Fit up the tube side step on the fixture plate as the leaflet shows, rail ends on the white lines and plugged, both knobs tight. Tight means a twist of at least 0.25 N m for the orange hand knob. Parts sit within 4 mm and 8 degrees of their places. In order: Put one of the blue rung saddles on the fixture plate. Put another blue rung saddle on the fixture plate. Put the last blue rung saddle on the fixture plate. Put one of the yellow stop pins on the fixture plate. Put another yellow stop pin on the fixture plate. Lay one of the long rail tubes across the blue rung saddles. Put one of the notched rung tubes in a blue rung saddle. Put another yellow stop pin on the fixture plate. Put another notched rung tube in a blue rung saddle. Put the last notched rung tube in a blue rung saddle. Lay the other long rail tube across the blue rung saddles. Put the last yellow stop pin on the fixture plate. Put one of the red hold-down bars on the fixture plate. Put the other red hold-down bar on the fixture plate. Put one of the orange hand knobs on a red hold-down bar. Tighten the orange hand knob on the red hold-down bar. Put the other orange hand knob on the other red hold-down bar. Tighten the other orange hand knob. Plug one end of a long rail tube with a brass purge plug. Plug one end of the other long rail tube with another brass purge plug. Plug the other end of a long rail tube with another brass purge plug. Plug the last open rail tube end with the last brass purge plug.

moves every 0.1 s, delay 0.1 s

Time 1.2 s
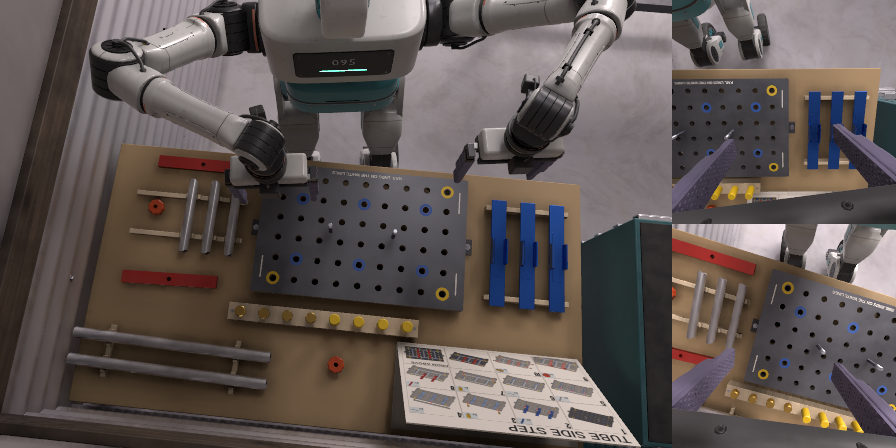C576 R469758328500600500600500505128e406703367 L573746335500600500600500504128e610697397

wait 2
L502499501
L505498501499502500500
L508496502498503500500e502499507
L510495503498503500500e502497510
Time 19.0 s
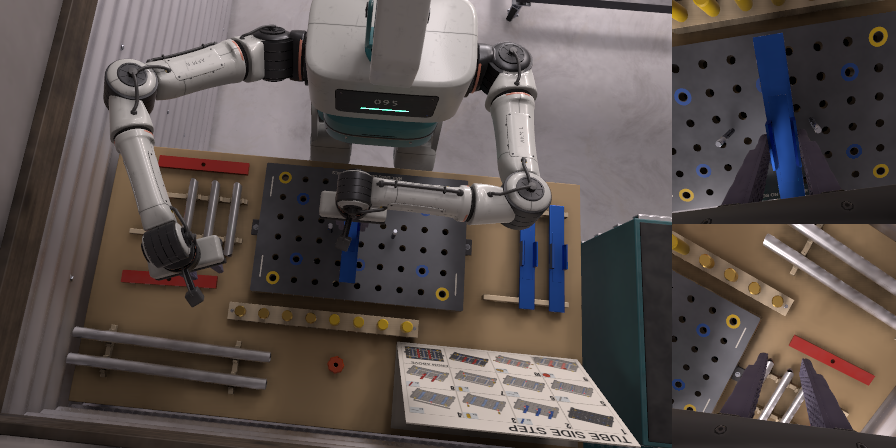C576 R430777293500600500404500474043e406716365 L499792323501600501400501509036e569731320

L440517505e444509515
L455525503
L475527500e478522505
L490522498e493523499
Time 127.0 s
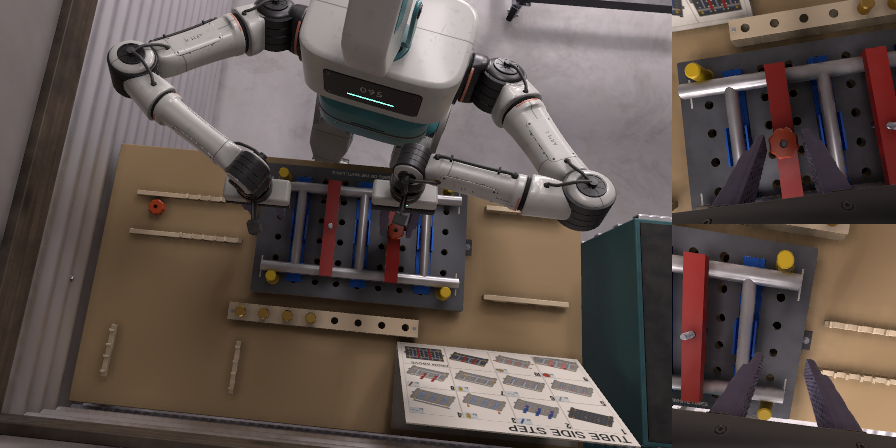C576 R458794330500600500400500509054e402726380 L530799319497597474400500510047e604722316

L500500500501500500500
L501501501507500499500
L501501502514500499500
L500500501517500499500
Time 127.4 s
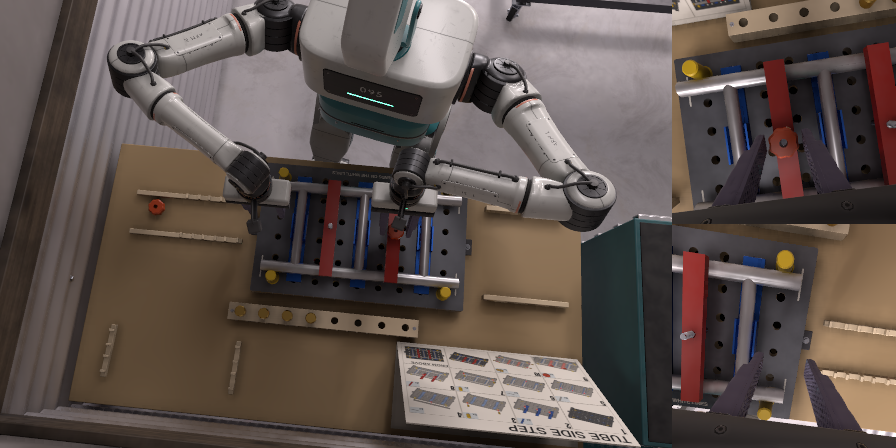C576 R458794330500600500400500509054e402726380 L531799320498599484400500510047e605725316

L500499501516496499500
L500500501510476500500e499499500
L501500501504454500500
L500500500500444500500
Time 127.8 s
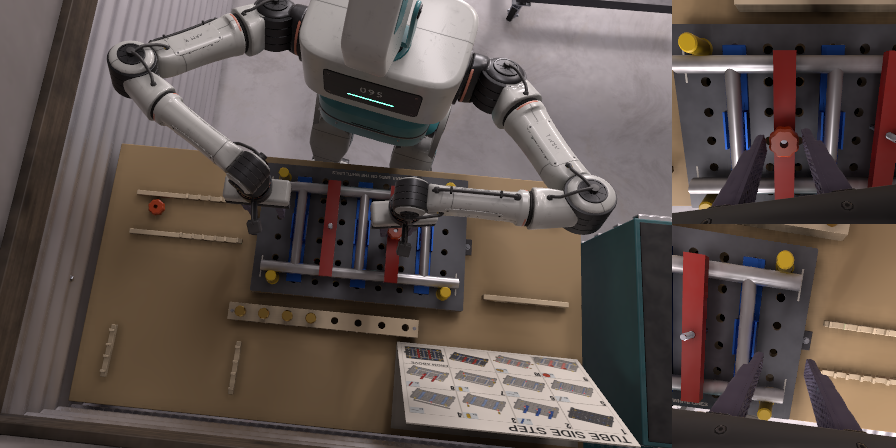C576 R458794330500600500400500509054e402726380 L531799320500600500401500485047e606726315

L500500499499442499500e498489503
L500500500500442499500
L500500500500442500500e499489504
L500500500500441500500
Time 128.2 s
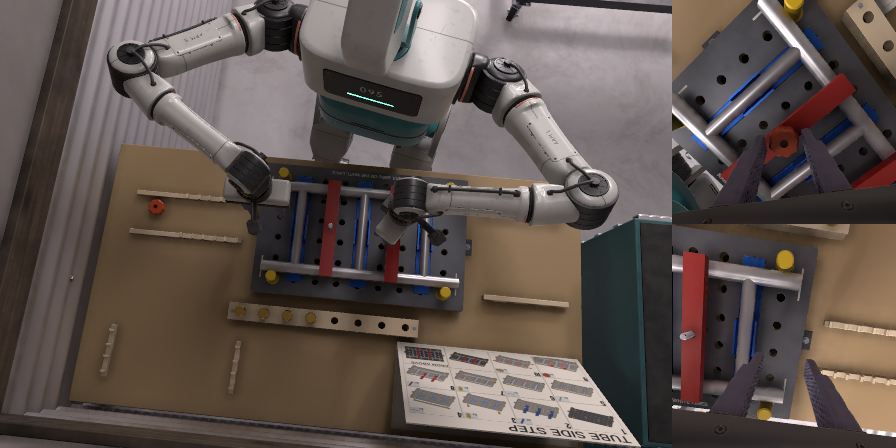C576 R458794330500600500400500509054e402726380 L531799320500600500457500410047e605721317

L500500500500441500500
L500500500500442500500e499489505
L500500500500442500500
L500499500500442500500e497487506
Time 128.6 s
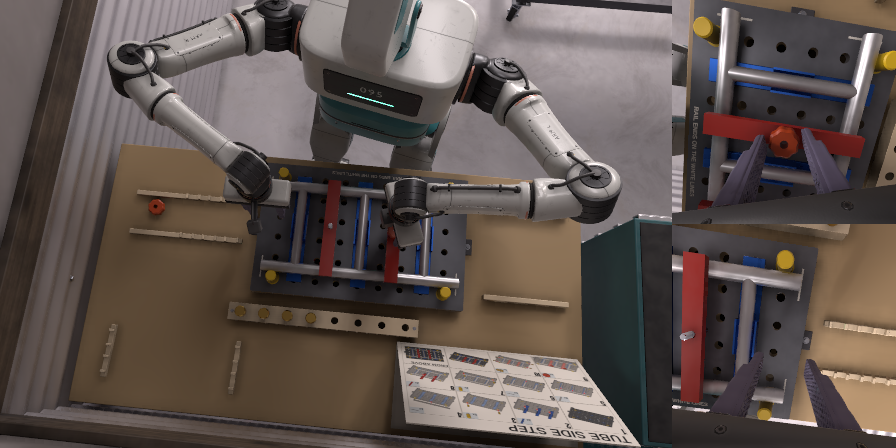C576 R458794330500600500400500509054e402726380 L531799320500600500542500409047e605717319

L500500500500442500500
L500500500500442500500
L500500500500442500500e496487506
L500500500500442500500
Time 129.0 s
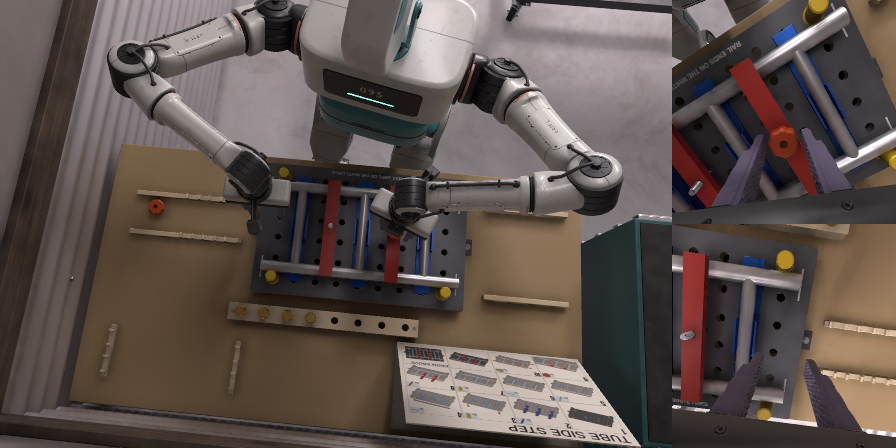C576 R458794330500600500400500509054e402726380 L531799320500600500593500463047e604713320

L500500500500442500500e495485507
L500500500500442500500
L500499500500446500460
L500500500500466500460
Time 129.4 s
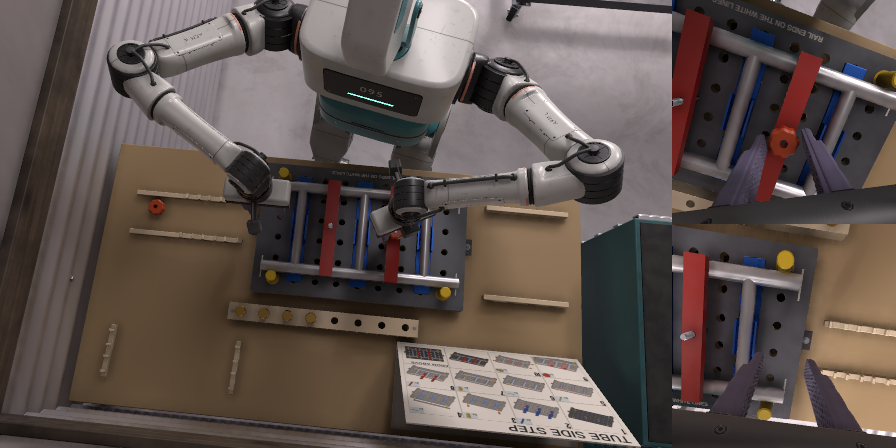C576 R458794330500600500400500509054e402726380 L531799320500600500584500555047e601706324

L500500500500488500460
L500500500500498500500
hold
L500500500500500500490
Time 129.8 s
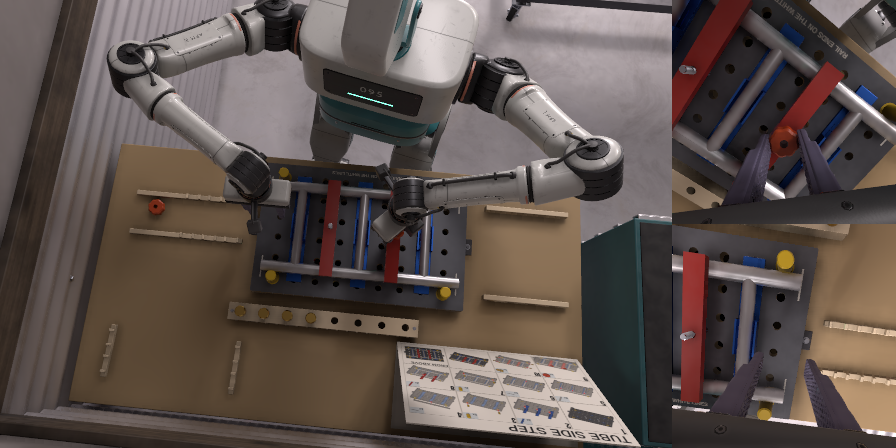C576 R458794330500600500400500509054e402726380 L531799320500600500577500564036e601705324

L500500500500500500490
L500500501500501500490e504509496
Le508521489
Le509528486
Le508530486
